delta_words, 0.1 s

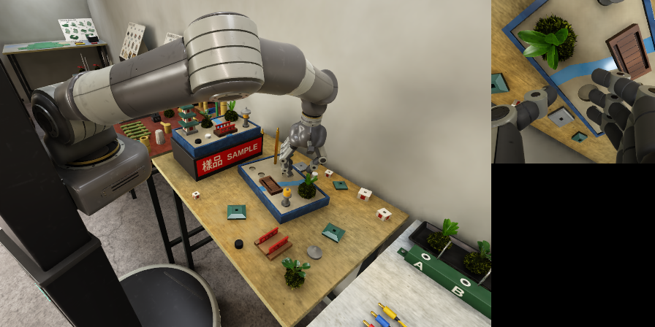R 185 488 697, -4 99 9, -99 -5 15, 43, tips 0 -34 175, 30 33 178, 0 32 178, -30 32 178. Base. Camera 581, 0 56 83, 100 0 0

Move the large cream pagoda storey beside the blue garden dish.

R right 62 down 3 away 4 tipaway 2 cw 16 tipright 1 open 3t500498500i500501501m500502500r500502500 B500500500
